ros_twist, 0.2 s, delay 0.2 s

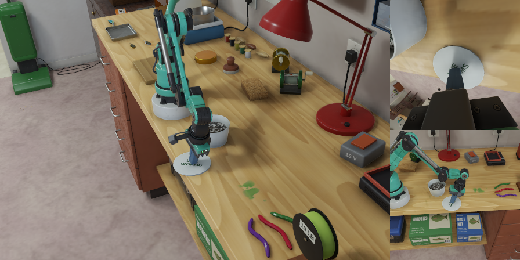R 109 -296 898, -23 26 -94, 54 -77 -34, 0. Camera 303 -1251 1632, -16 82 -55, 99 14 -7

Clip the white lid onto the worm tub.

twist: {linear: {x: 0.044, y: -0.079, z: -0.001}, angular: {x: 0.00, y: 0.00, z: 0.00}}
gripper: {position: 0.000}
